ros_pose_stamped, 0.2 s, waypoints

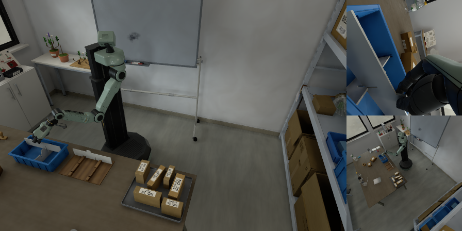R -22 -732 146, -55 -28 -79, 37 -93 7, 0, tips 19 47 149, 31 64 150, 8 66 150, -14 52 68. Base. Camera 1497 -1027 1334, -48 62 -62, 78 62 2
pose: {position: {x: -0.0222, y: -0.7322, z: 0.1456}, orientation: {x: 0.932, y: 0.165, z: -0.310, w: 0.094}}
gripper: {position: 0.0000}
thumb: {thumb_x: 0.0187, thumb_y: 0.0468, thumb_z: 0.1490}
index: {index_x: 0.0311, index_y: 0.0641, index_z: 0.1505}
middle: {middle_x: 0.0076, middle_y: 0.0658, middle_z: 0.1498}
ring: {ring_x: -0.0137, ring_y: 0.0518, ring_z: 0.0679}
base: {forward: 0.0000, left: 0.0000, turn_left: 0.000}

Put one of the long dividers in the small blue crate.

pose: {position: {x: -0.0222, y: -0.7324, z: 0.1194}, orientation: {x: 0.931, y: 0.166, z: -0.310, w: 0.094}}
thumb: {thumb_x: 0.0202, thumb_y: 0.0604, thumb_z: 0.1447}
index: {index_x: 0.0292, index_y: 0.0562, index_z: 0.1475}
middle: {middle_x: 0.0072, middle_y: 0.0606, middle_z: 0.1474}
ring: {ring_x: -0.0136, ring_y: 0.0519, ring_z: 0.0679}
